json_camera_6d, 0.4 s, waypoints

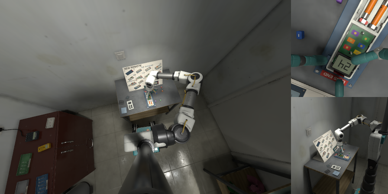R 42 -36 1136, 0 36 93, -98 19 -7, 44, tips 0 -29 167, 25 14 168, -24 14 167. Base. Camera 1071, 0 -36 -93
{"arm": {"position": [0.042, -0.036, 1.136], "rotation": [0.199, 0.915, -0.350, -0.980, 0.186, -0.070], "gripper": 0.044, "thumb": [0.000, -0.029, 0.167], "index": [0.025, 0.014, 0.168], "middle": [-0.024, 0.014, 0.167]}, "base": [0.000, 0.000, 0.000]}

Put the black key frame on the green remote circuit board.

{"arm": {"position": [0.035, -0.038, 1.125], "rotation": [0.267, 0.899, -0.346, -0.964, 0.249, -0.096], "gripper": 0.055, "thumb": [0.000, -0.034, 0.177], "index": [0.030, 0.017, 0.177], "middle": [-0.029, 0.017, 0.176]}, "base": [0.000, 0.000, 0.000]}
